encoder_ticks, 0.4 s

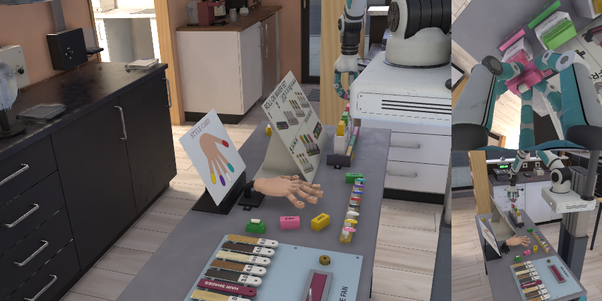R joints 62 49 95 0 36 -68, 329 -498 192, 1 0 -100, 99 11 1, 19, tips 0 -20 146, 29 -9 146, 9 14 146, -10 14 145, -33 -10 146. Torso joints 901. Base. Camera -51 1180 725, 43 -81 -40, -89 -45 -6
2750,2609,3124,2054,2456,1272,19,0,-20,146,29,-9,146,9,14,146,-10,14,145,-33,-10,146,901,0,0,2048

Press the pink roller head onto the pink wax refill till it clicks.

2760,2663,3047,2050,2478,1265,4,0,4,131,-3,-2,128,1,-11,130,-2,-8,131,1,-2,127,901,0,0,2048
